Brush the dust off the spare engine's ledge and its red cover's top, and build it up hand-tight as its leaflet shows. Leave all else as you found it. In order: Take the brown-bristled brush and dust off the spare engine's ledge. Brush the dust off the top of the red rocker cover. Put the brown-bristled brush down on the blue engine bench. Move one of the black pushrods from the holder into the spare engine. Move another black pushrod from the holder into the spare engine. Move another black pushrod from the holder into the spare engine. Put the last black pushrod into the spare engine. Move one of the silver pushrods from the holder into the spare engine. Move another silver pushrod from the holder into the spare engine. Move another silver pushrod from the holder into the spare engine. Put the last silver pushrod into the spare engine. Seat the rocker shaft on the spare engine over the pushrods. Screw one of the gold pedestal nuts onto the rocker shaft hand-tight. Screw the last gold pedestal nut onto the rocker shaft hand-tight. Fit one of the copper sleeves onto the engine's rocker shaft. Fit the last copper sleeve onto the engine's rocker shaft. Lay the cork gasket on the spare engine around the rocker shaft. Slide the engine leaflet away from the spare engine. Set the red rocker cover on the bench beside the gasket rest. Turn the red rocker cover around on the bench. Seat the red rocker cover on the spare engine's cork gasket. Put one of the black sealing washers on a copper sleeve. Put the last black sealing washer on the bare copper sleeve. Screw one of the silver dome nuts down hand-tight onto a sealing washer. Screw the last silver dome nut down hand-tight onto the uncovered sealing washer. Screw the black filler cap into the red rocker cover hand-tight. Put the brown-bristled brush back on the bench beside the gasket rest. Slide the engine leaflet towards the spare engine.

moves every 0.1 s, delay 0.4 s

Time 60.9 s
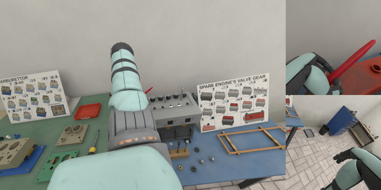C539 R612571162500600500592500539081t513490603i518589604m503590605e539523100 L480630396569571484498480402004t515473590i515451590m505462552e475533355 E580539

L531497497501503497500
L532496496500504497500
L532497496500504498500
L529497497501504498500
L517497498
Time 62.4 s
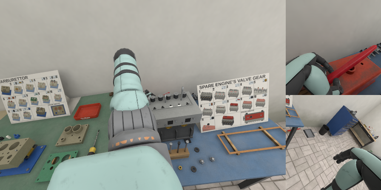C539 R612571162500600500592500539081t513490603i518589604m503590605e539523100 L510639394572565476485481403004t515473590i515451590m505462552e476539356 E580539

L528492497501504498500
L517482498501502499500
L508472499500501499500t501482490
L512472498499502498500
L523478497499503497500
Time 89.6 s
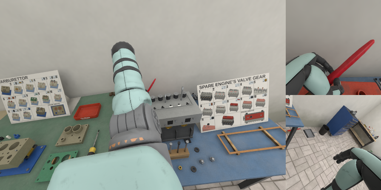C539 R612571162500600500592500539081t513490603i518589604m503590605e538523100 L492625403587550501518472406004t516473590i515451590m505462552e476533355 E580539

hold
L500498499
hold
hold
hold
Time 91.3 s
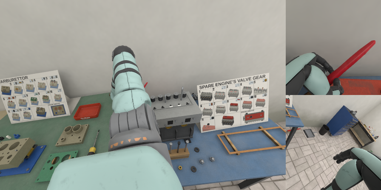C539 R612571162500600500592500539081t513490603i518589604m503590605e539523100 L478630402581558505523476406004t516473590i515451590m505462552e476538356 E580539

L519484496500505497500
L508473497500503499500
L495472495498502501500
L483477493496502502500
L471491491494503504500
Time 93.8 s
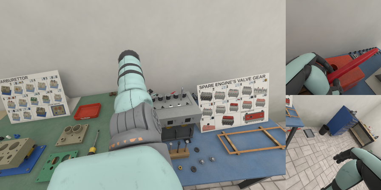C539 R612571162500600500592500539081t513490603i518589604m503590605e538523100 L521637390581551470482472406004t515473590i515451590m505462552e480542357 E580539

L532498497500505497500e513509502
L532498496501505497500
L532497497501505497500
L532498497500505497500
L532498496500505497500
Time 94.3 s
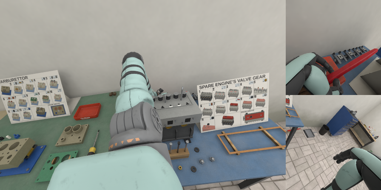C539 R612571162500600500592500539081t513490603i518589604m503590605e538523100 L539637388579548462471475408004t515473590i515451590m505462552e484545358 E580539

L532497497501505497500
L532497497501505497500
L530495497500504497500
L526490498500504498500
L516479498
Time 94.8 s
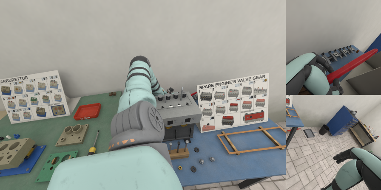C539 R612571162500600500592500539081t513490603i518589604m503590605e538523100 L558637386577544454461477411004t515473590i515451590m505462552e491550359 E580539

L504471499501500499500
L490472505503497498500
L482478510504495498500
L487488507503496499500
L495496502
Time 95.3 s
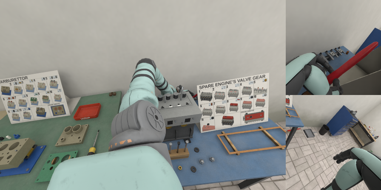C540 R612571162500600500592500539081t513490603i518589604m503590605e538523100 L573632385575541449453479414004t514473590i515451590m505462552e495552358 E580539

hold
hold
L481498511504494498500
L464499521509489497500
L471509517508491498500
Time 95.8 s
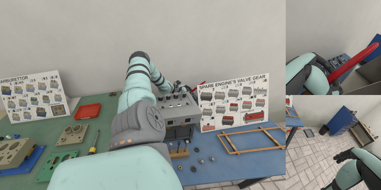C539 R612571162500600500592500539081t513490603i518589604m503590605e538523100 L568623388579542455458484411004t514473590i515451590m505462552e490545358 E580539

L487521509504495499500
L499528504
L508527500500500500500e515525500
L519516498500502500500e517518499
L528503497500504500500
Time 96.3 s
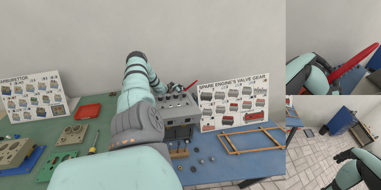C539 R612571162500600500592500539081t513490603i518589604m503590605e538523100 L558625395584543468468493406004t514473590i515451590m505462552e488545358 E580539

L530496497500505500500
L528492497500505500500
L518482498500503500500
L506471499
L491471500500499500500
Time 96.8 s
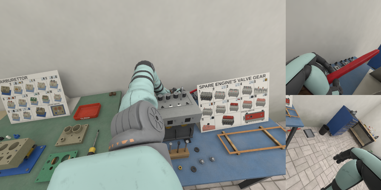C540 R612571162500600500592500539081t513490603i518589604m503590605e538523100 L565636395584543466465494406004t514473590i515451590m505462552e495556358 E580539

L478476501500497500500
L463486504500495500500
L451495506501493500500
L446498506501492499500
L445499506501492499500
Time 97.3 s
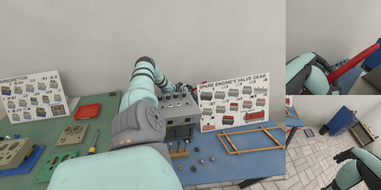C540 R612571162500600500592500539081t513490603i518589604m503590605e538523100 L572626395582544463462494408004t514473590i515451590m505462552e494550358 E580539

L446498506501492500500
L446498506501492500500t503481488i504516491
L446499505501492499500
L446499506501492499500
L447499506500492500500
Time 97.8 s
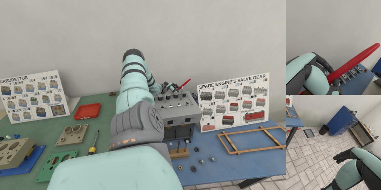C540 R612570162500600500592500539081t513490603i518589604m503590605e538523100 L546623399587544475475495403004t514473590i515451590m505462552e484541357 E580539

L449498506501492500500i504517489
L459498504501494499500
L471499502500496500500
L485499501500498500500
hold
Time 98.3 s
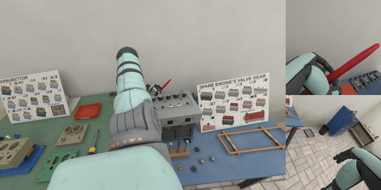C540 R612571162500600500592500539081t513490603i518589604m503590605e538523100 L516623403589544490491496401004t514472589i515450591m505462552e479538357 E580539

hold
hold
L500506498500502498500
L501515497499505496500e507524504
L502523498
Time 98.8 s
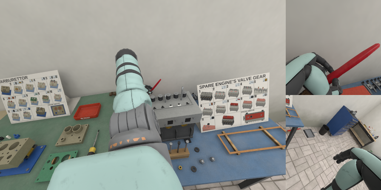C540 R612571162500600500592500539081t513490603i518589604m503590605e538523100 L503623405590543496497497400003t514472589i515450591m505462552e478540357 E580539

L506527499
L514520499500501500500
L524509498
L529502498501501500500
L531499498501502500500t503482490i504518487
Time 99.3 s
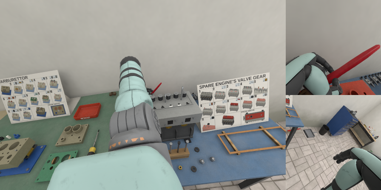C540 R612570162500600500592500539081t513490603i518589604m503590605e538523100 L504631404591540491492496400003t514472589i515450591m505462552e480549358 E580539

L532499498500502500500
L533498499500502500500
L533498499500502500500
L532498498
L530497498500502500500
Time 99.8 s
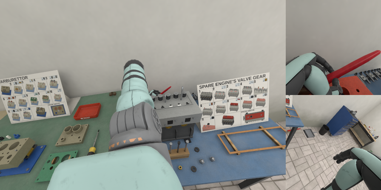C539 R612570162500600500592500539081t513490603i518589604m503590605e538523100 L519635403591540489489497401003t514472589i515450591m505462552e483553359 E580539

L528492498
L518481498500501499500
L505470499
L493468499500499501500
L482470498500498504500
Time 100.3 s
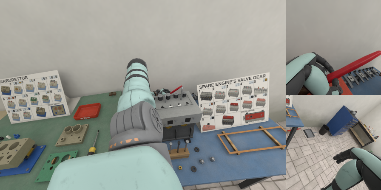C540 R612570162500600500592500539081t513490603i518589604m503590605e538523100 L537635403590541486486497401004t514472589i515450591m505462552e487552359 E580539

L468473498500498506500
L456476498499497508500
L450478498499495510500
L449479498499495510500e481469485
L448480498499496510500e482472484
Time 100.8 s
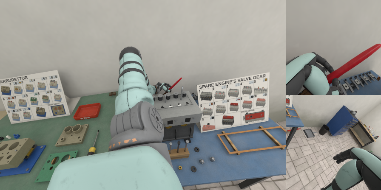C540 R612570162500600500592500539081t513490603i518589604m503590605e538523100 L535621402589544488488496401004t514472589i516450591m505462552e482539357 E580539

L448481498499496511500
L449482498499495511500
L449482499499495510500
L449483498499495510500
L448484498499495511500
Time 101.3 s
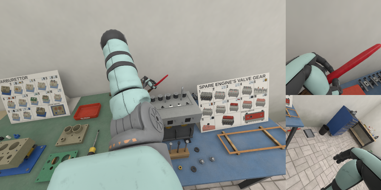C539 R612571162500600500592500539081t513490603i518589604m503590605e538523100 L508610402580560495498494400004t514472589i516450591m505462552e472521349 E580539

L449485498499495511500
L451486498500495510500
L460488499500496508500
L472491499499497506500
L485495499t504482491
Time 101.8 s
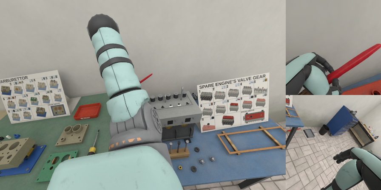C539 R612571162500600500592500539081t513490603i518589604m503590605e538523100 L479602401566575501510493401004t514472589i516450591m505462552e469510342 E580539

hold
L499498500500500501500
hold
hold
L512505500500500496500
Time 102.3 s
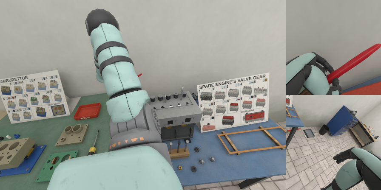C539 R612571162500600500592500539081t513490603i518589604m503590605e539523100 L463598401557582504516493402004t515472589i516450591m505462552e470507340 E580539

L527511500498500491500
L537516501497500488500
L544519501496500487500
L547520501496500486500
L548520501496500485500
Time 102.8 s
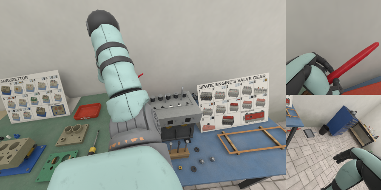C539 R612571162500600500592500539081t513490603i518589604m503590605e539523100 L467600401560580503516492402004t515473590i516451591m505462552e470508340 E580539

L547520501496500485500
L547521501496500485500
L547521501496500485500
L545521501496499486500
L539521500497499488500
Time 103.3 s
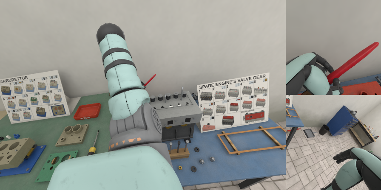C540 R612571162500600500592500539081t513490603i518589604m503590605e538523100 L493611402579561497512480403004t515473590i516451591m505462552e471516347 E580539

L530522500498500491500
L517524501
L508526501500499499500
L508522503501498500500
L513516507501497500500
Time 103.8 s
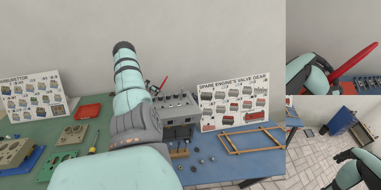C540 R612571162500600500592500539081t513490603i518589604m503590605e538523100 L518623403592539493506471405004t515473590i516451591m505462552e477533355 E580539

L520508510501496500500
L523500511502496501500
L519490509502497501500
L513480506501498500500
L507473503
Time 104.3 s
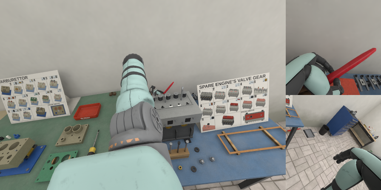C540 R612571162500600500592500539081t513490603i518589604m503590605e538523100 L526635406593536496507471405004t516473590i516451590m505462552e484547358 E580539

L498471500
L482479494500501502500
L466490489499502505500
L456497487498503506500
L450500486498504506500
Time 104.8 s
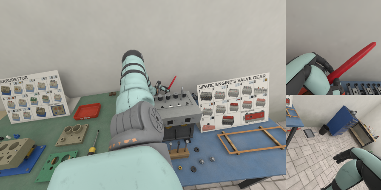C540 R612571162500600500592500539081t513490603i518589604m503590605e538523100 L534627410593537500512473405004t516473590i516451590m505462552e484542358 E580539

L448502485498504507500
L448502485498503507500
L448502484498503507500
L448502484498504507500
L450502485498504506500
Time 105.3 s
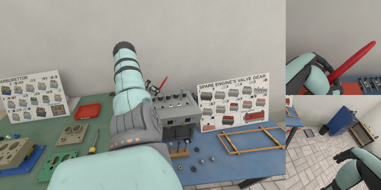C540 R612571162500600500592500539081t513490603i518589604m503590605e538523100 L513624404588547496510472405004t516473590i516451590m505462552e478533355 E580539

L455504487498503506500
L471513490498503504500
L489522494499503501500
L502523497501503500500
L511519497501504498500
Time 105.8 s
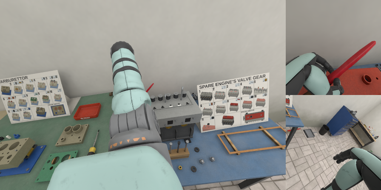C539 R612571162500600500592500539081t513490603i518589604m503590605e538523100 L484627395581557488508469405004t516473590i516451590m505462552e475532355 E580539

L520510495501506496500
L526501493502508495500
L529497493502510495500
L528495494502510494500
L523490495501508495500
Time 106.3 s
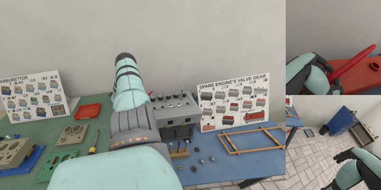C540 R612571162500600500592500539081t513490603i518589604m503590605e538523100 L483638392580557482501469405004t516473590i516451590m505462552e476544357 E580539

L517485496501506496500t501481490
L509489497
L502495499500501499500
hold
hold
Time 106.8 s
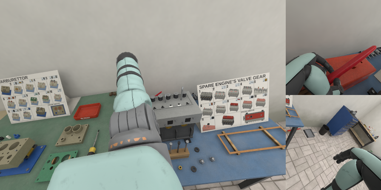C540 R612571162500600500592500539081t513490603i518589604m503590605e538523100 L497635389581551470483472405004t516473590i516451590m505462552e477544357 E580539

L500486499
L498474499
L484479502499495502500
L469489507497489505500
L460497510497486507500
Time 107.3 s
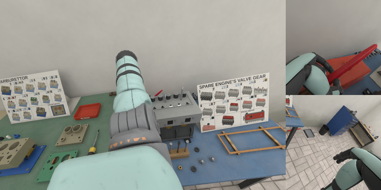C540 R612571162500600500592500539081t513490603i518589604m503590605e538523100 L499632388581549469481473406004t515473590i516451590m505462552e477542357 E580539

L458503510497486507500
L469512507498489505500
L483520504499493503500
L496524502
L507523499501501500500
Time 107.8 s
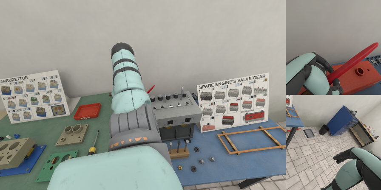C539 R612571162500600500592500539081t513490603i518589604m503590605e538523100 L485626393581555481499468405004t515473590i516451590m505462552e475534355 E580539

L518513496501504498500
L526502495502505496500
L529497495502506496500
L529496495501506496500
L526493495501506496500
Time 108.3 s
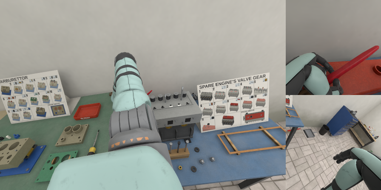C540 R612571162500600500592500539081t513490603i518589604m503590605e539523100 L482638394581557485506467406004t515473590i516451590m505462552e475543357 E580539

L521488496501505496500
L512479498501503498500
L502472499
L490468500502499502500
L480467502504498506500
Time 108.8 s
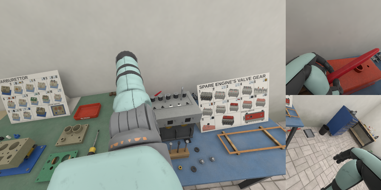C540 R612571162500600500592500539081t513490603i518589604m503590605e538523100 L497636392582552478493470405004t515473590i516451590m505462552e477542357 E580539

L469467505505496509500
L461467507506495511500e492469485
L458468507506495513500
L457469507507495513500
L458469506507495513500
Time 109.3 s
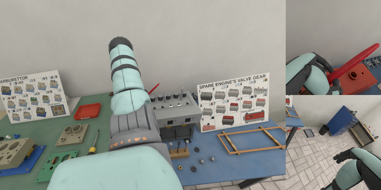C540 R612571162500600500592500539081t513490603i518589604m503590605e538523100 L493621392579558481496474403004t514473590i516451590m505462552e475528353 E580539

L460469506506495512500
L468475505505496510500
L477482504504497507500
L487490502
L496497500501499501500
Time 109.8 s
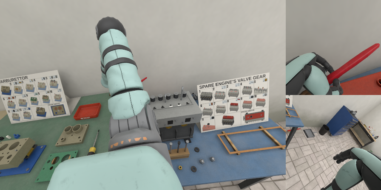C539 R612571162500600500592500539081t513490603i518589604m503590605e539523100 L470604397564577497511488401004t514473590i516451590m505462552e473512345 E580539

hold
hold
L513500499499503499500
L528502499497506498500
L539503499496508498500
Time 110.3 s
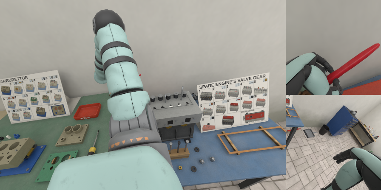C540 R612571162500600500592500539081t513490603i518589604m503590605e539523100 L461598399557582504516494402004t514473590i516451590m505462552e474508342 E580539

L546503498496510498500
L549503497497511498500
L549502498498511499500
L549500498498511500500
L550499497499511501500e501498499
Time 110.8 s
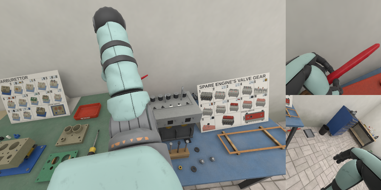C539 R612571162500600500592500539081t513490603i518589604m503590605e539523100 L475600398558581495506489401004t514473590i516451590m505462552e475507341 E580539

L550498495501511501500
L550496495503511501500
L550494494504510502500
L550492493505510502500
L549489492506510503500
